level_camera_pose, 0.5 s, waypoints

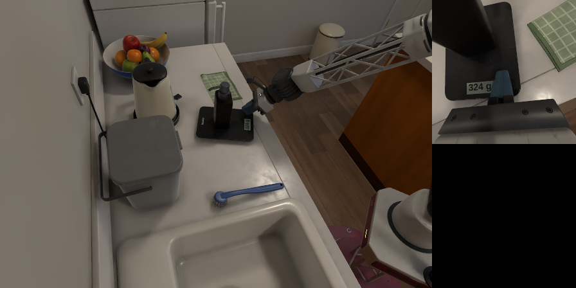R 159 758 794, -70 72 1, 2 0 100, 0. Camera 790, 4 78 63, 100 -5 0
R540690448430572501502500600000

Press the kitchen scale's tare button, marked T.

hold
